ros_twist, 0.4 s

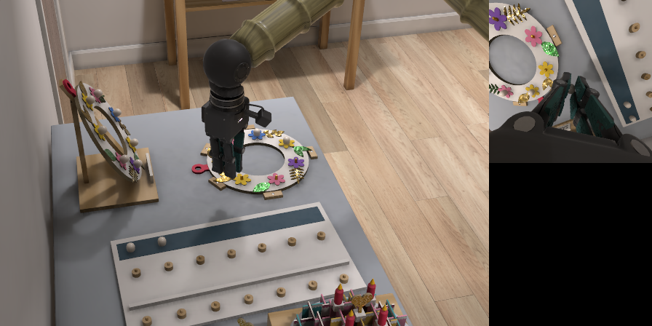R 759 -244 95, 1 0 -100, 42 91 0, 11. Camera 617 842 961, 8 -78 -62, -99 -11 1

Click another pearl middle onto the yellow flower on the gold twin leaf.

twist: {linear: {x: -0.048, y: -0.118, z: -0.064}, angular: {x: 0.00, y: 0.00, z: 0.00}}
gripper: {position: 0.000}
